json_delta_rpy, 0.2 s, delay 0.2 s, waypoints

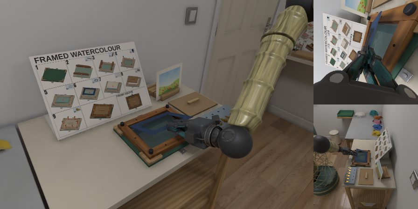R 671 -122 877, 94 -2 -35, -35 4 -94, 1. Camera 289 323 1316, 63 -58 -52, -65 -76 5

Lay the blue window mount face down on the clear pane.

{"arm": {"position": {"x": 4.2, "y": 1.8, "z": -12.0}, "rotation": {"roll": -2.0, "pitch": -2.2, "yaw": -0.3}, "grip": 0.00}}
